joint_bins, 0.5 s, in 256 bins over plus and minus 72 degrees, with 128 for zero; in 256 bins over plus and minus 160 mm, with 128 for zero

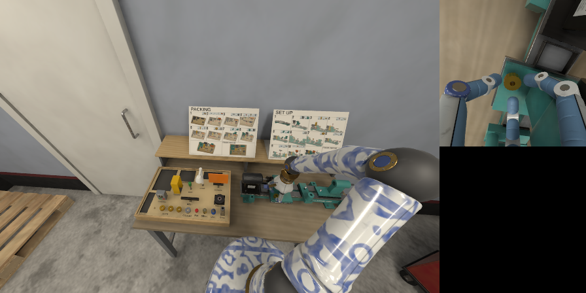R joints 54 36 44 121 -43 35 32, 447 -117 111, 6 0 -100, 97 -21 6, 36, tips 0 -26 147, 23 13 147, -22 13 147. Torso joints 580. Base. Head 4 42. Camera 24 157 812, 74 5 -67, 7 -100 0

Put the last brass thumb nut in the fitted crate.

124 131 124 128 125 125 131 64 128 128 128 128 128 128 128 128 128 128 128 128 128 128 128
